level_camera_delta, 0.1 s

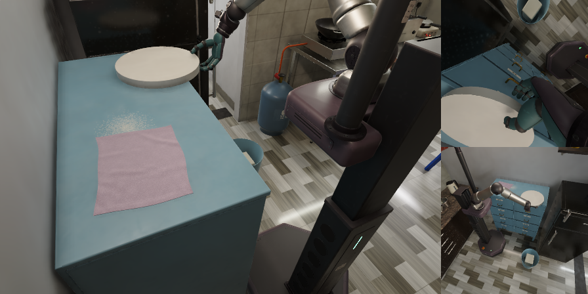R -88 440 1042, -87 31 -39, 28 95 12, 51, tips 14 14 124, 21 80 125, 4 80 125, -12 81 122, -27 83 109. Camera 1575, 1 66 75, 100 -2 0

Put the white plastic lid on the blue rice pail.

R495500498499499508494t501505500i500495500m500495500r500495500l500495500
